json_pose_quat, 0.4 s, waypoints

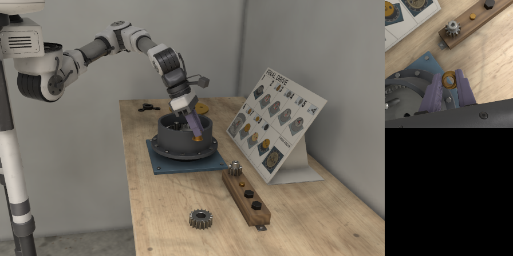R 621 -270 150, 33 -31 -89, -68 -73 0, 22. Base. Camera 67 -1140 574, 48 79 -37, 86 -51 4
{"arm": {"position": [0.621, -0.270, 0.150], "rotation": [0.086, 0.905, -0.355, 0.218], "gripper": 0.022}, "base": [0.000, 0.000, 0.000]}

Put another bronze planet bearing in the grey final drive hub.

{"arm": {"position": [0.636, -0.186, 0.180], "rotation": [0.117, 0.839, -0.492, 0.201], "gripper": 0.012}}
